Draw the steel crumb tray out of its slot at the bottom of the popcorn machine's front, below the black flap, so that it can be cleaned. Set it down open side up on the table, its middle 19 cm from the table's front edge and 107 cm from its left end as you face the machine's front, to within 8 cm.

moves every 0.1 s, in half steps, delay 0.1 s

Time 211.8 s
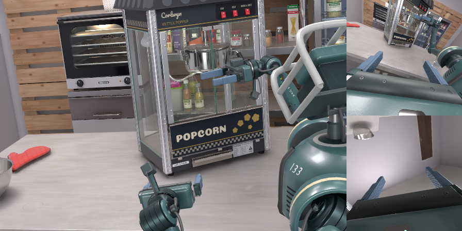C515 R516582641404507474526500404110e607643660 L487622535516507598598487486110e512674444

hold
R500496500 L500496500
R500484500e500484500 L500484500e500484500
R500468500e500468500 L500470500e502468501
R500456500e500458500 L500458500e500458500
R500450500e497450501 L500448500e494452500
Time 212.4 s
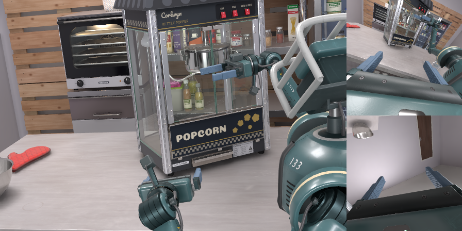C515 R516577641404507474526500404110e606640660 L487617535516507598598487486110e512670444

R500450500e497452501 L500450500e494454500
R500456500e500458500 L500458500e498458499
R500462500e501462498 L500462500e502462501
R500462500e501462498 L500462500e502462501
R500460500e500460500 L500458500e500458500
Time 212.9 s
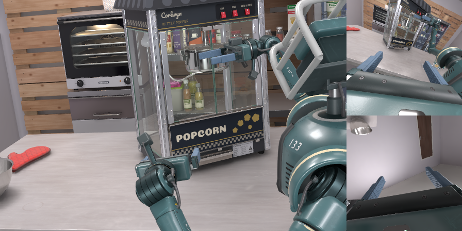C515 R516564641404507474526500404110e606627661 L487604535516508598598486486110e511658444

R500460500e500460500 L500458500e500458500
R500462500e501462498 L500462500e502460501
R500470500e503468497 L500472500e507466498
R500484500e503482497 L500484500e507480498
hold
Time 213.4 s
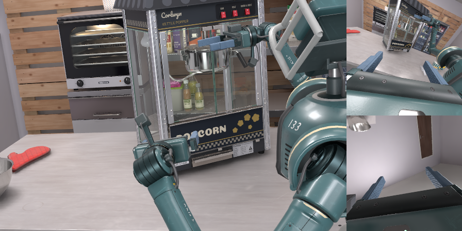C515 R516555641404507474526500404110e606616660 L487595535516508598598487486110e512647444

hold
hold
hold
R499502502497500501460
R486520516487496502460
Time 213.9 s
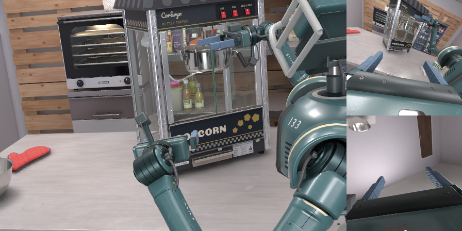C515 R516555641404507474526500404110e607616660 L487594535516507599598487486110e512646443

R472542533472492501460
R465562547461492504460
R462570555456494504460
R465574560457498502460
R468576563457504502460
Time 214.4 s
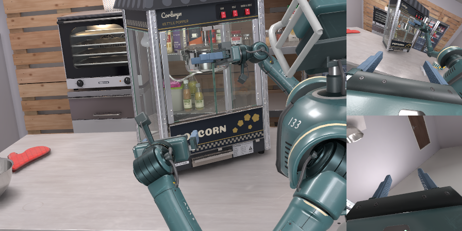C515 R507569652406495468532471410066e608626657 L487594535516508598598487486110e512646443

R474578565456510500500
R479578567456514498500e512536477
R483580568458518498500e517532476
R487582569459522497500e517532474
R493584571459526497500e519528475
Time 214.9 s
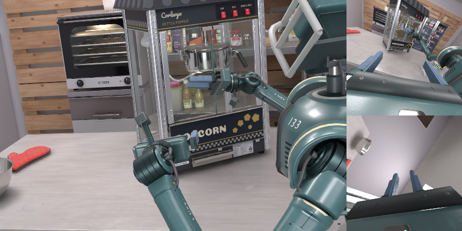C515 R500590671403484483523437426031e611638650 L487594535516508598598487486110e512646444

R498582569463530498500
R504586569465532499500
R508586568465532499500
R511588567465534499500
R515588567469534498500
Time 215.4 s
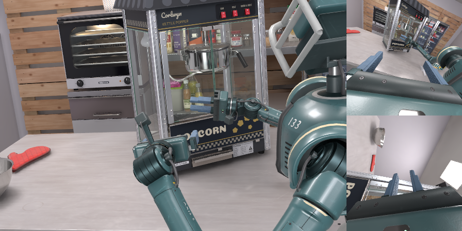C515 R501614690402486517504414450031e616644644 L487594535516508598598487486110e512646444

R520588564471534499500
R523590563470534500500
R526590560472532501500
R528590560475530500500
R533592558475530500500
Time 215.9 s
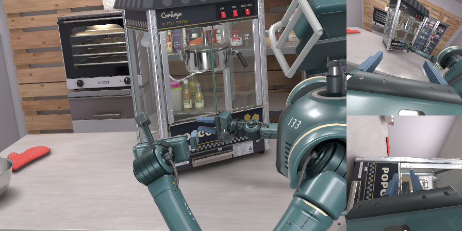C515 R506639707413496549492403477031e621639645 L487594535516507599598487486110e512646444

R536592555475530500500e494490511
R542592550475530500500
R548592546475530500500
R553590541475530500500
R555586536475530500500
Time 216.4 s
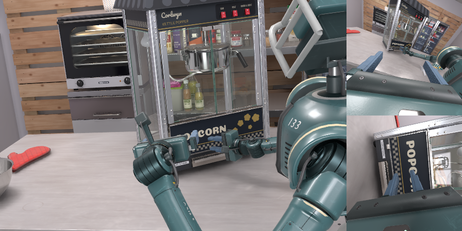C515 R517664721430510570490401504031e619639646 L487594535516507598598487486110e512646444

R554574527479526499500
R548558521484522497500
R528532510491512497500
R509510503496504499500
R500500500
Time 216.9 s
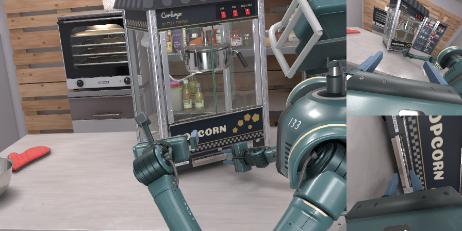C515 R528679727444522580491403521031e619641644 L487594535516508598598487486110e512646444

hold
R496500501
R482506511501504498500
R466510524501510498500e452506517
R462512536501514498500e437510517
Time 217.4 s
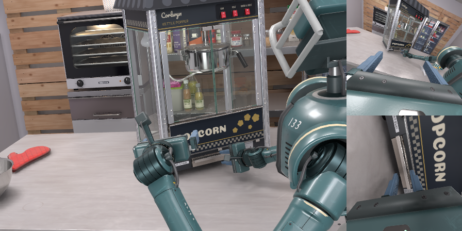C515 R526680729446522581491403521031e617641645 L487594535516507599598487486110e512646444

R465512541501512496500
R473510537
R480510529500502500500
R490508516
hold
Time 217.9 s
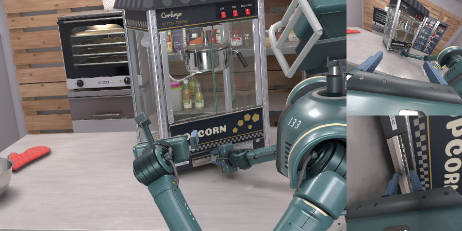C515 R518683738452522585491403521031e601645648 L487594535516508599598487486110e512646443

hold
R500498500500500500469
hold
hold
hold
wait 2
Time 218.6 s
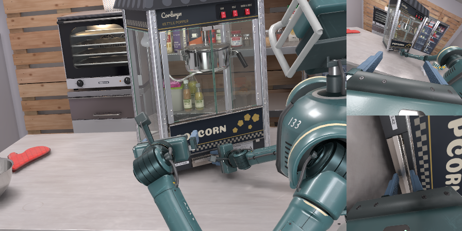C515 R518683739452522585491403521029e600645648 L487594535516507598598487486110e512646444

hold
hold
hold
hold
R509504480
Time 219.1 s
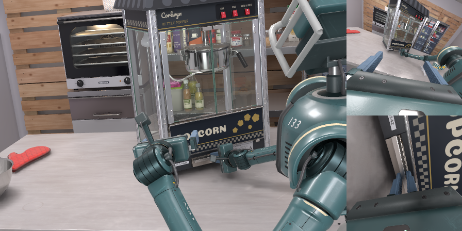C515 R518682739452521585492402520013e600645647 L487594535516507598598487486110e512646444

R517504462
R523504451
R524502447
R523502451
R519502458
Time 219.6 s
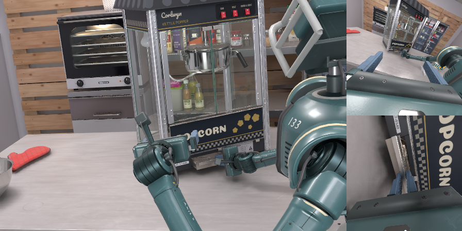C515 R522682729452520585492402519013e610645645 L487594535516507598598487485110e512646444

R510504476
R503504491497500497517
hold
R500500500
hold
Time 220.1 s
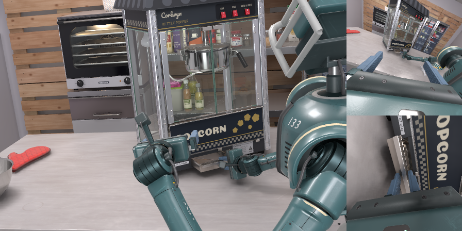C515 R525683722452521585491402520026e615644644 L487594535516507598598487485110e512646444

hold
hold
R517488482490508505500e520482505
R532474467481518513500e537472504
R538468475471528518500
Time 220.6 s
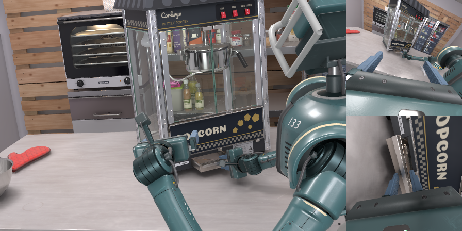C515 R526682721454524586493403524030e617642645 L487594535516508598598487486110e512646444

R536470493463536523500
R533474509458540524500
R531478519458540524500
R526482528457540526500
R524488536457540526500
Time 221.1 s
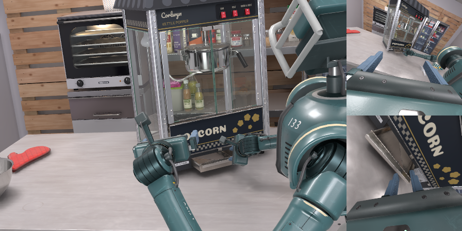C515 R536674720475547585524418552030e620637646 L487594535516507598598487486110e512646444

R521492539458540524500
R514496539458540524500e460486524
R509500541460540524500e453482526
R507504542460540524500
R505512542458538524500
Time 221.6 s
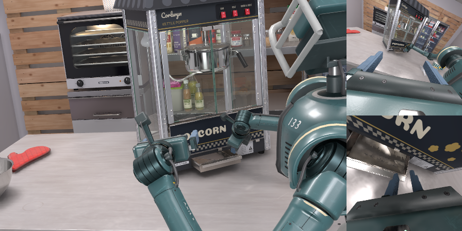C515 R541672731489574567562453562030e610634652 L487594535516507599598487486110e512646444

R502518537457538526500
R500530532459540526500
R497544522463536523500
R495550515473526516500
R497550509485514507470
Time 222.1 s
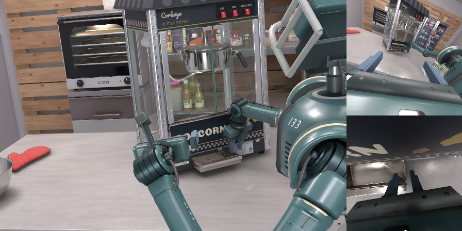C515 R542679740488592537589493545030e591630657 L487594535515508599598487486110e512646443

R499532504495506502500
hold
R500500500500500500500
R500500500
hold
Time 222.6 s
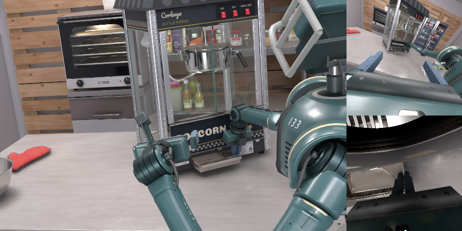C515 R541686742487594531592500539003e583630657 L487594535516508599598487486110e512646443

hold
hold
R512500479
R521498456
R528498444
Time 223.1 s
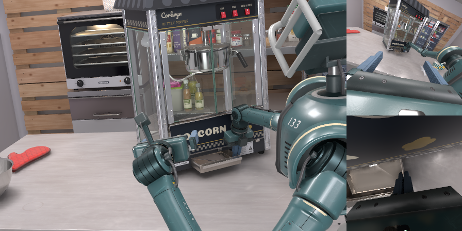C515 R542686739486594532592500539003e587631657 L487595535516508598598486485110e512646444

R528496438
R529496434
R530496436
R529496438
R528496436
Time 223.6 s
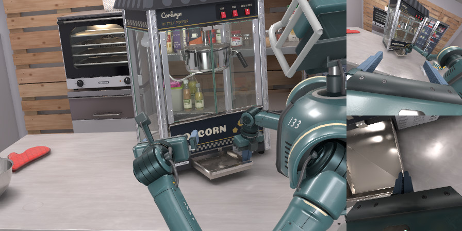C515 R550686721487594531592500540003e608638650 L487594535516507598598487485110e512646444

R528496429
R526494424
R501492418501496503500
R468490413499490502500
R440488416497482501500
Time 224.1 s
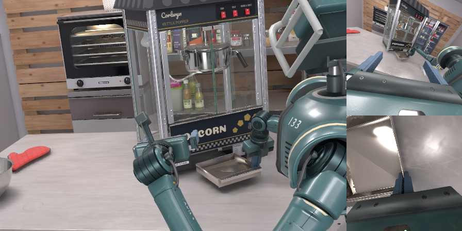C515 R554685700487594531591499542003e622645639 L487594535516507598598487485110e512646444

R424490426497474501500
R417490434499470502500
R414492437499468504500
R414496437497470503500
R416500436497474503500
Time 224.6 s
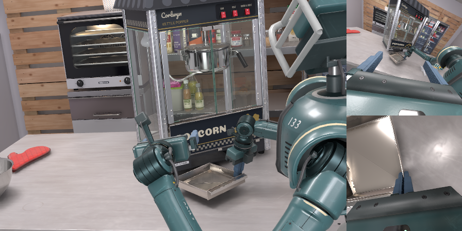C515 R534683680481595526577499564003e616645642 L487594535516508598598487486110e512646443

R426510439497480503500
R435522442499486504500
R458530462
R482530483
R496526494
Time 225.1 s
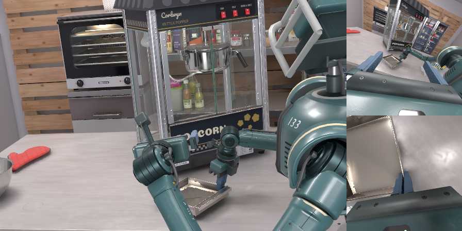C515 R518688667478595522568499573003e605647645 L487594535516508598598486486110e512646443

R499520497
R498510499
hold
R502500501501500498500
hold
R502502501501500498528
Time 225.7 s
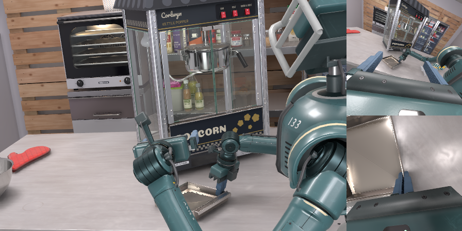C515 R517692666476595522568501573003e605649643 L487594535516508598598487486110e512646443

hold
hold
hold
hold
hold
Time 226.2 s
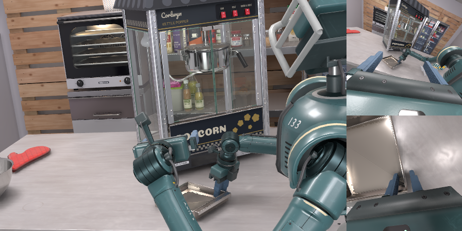C515 R518692667477595522568500573031e605649643 L487594535516507598598487486110e512646443

R500496500500500500520
R501474498
R503448497
R506428494
R510416491
